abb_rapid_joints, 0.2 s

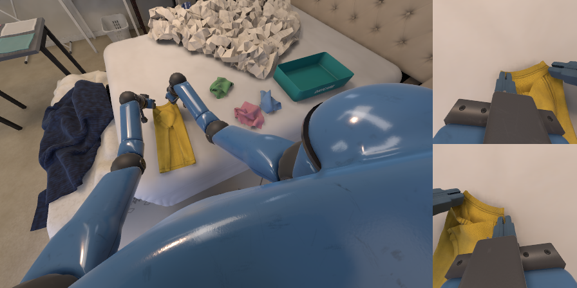R joints -8 45 57 7 -74 -19, 773 -88 51, 45 19 -87, 44 -90 4, 5. L joints -11 47 50 13 -61 -23, 797 30 50, 53 -30 -79, -52 -85 -2, 2. Torso joints 468. Base. Camera 88 -30 691, 42 -21 -88, -45 -89 0
T_ROB_R: MoveAbsJ [-8.3,44.6,57.5,7.1,-73.9,-18.6], vmax, fine, tool0;
T_ROB_R: g_MoveTo 4.6;
T_ROB_L: MoveAbsJ [-11.2,47.0,49.6,12.7,-61.0,-23.1], vmax, fine, tool0;
T_ROB_L: g_MoveTo 2.2;
Set_torso [467.9];
Set_base [0.0,0.0,0.0];

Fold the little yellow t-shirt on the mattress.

T_ROB_R: MoveAbsJ [-8.8,42.2,65.6,5.8,-77.3,-18.0], vmax, fine, tool0;
T_ROB_R: g_MoveTo 6.5;
T_ROB_L: MoveAbsJ [-11.2,43.7,59.3,12.2,-64.8,-22.2], vmax, fine, tool0;
T_ROB_L: g_MoveTo 4.8;
